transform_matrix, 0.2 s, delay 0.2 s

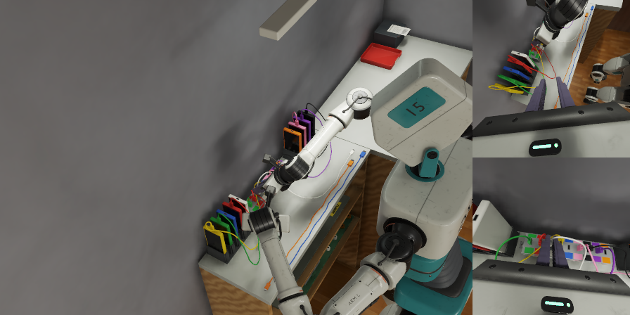R 603 56 77, 64 0 -77, -1 -100 0, 7. L 421 258 229, 27 -49 -83, -89 -45 -3, 28. Base. Camera -141 1035 1544, 44 -53 -72, -83 -55 -11
right matrix: 0.767 -0.006 0.642 0.603 -0.006 -1.000 -0.001 0.056 0.642 -0.003 -0.767 0.077; gripper: 0.007
left matrix: 0.363 -0.890 0.274 0.421 -0.747 -0.454 -0.485 0.258 0.557 -0.028 -0.830 0.229; gripper: 0.028
base: 0.000 0.000 0.000

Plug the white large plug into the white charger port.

right matrix: 0.766 -0.004 0.643 0.604 -0.006 -1.000 0.001 0.056 0.643 -0.004 -0.766 0.075; gripper: 0.000
left matrix: 0.364 -0.890 0.274 0.421 -0.747 -0.454 -0.486 0.258 0.557 -0.028 -0.830 0.229
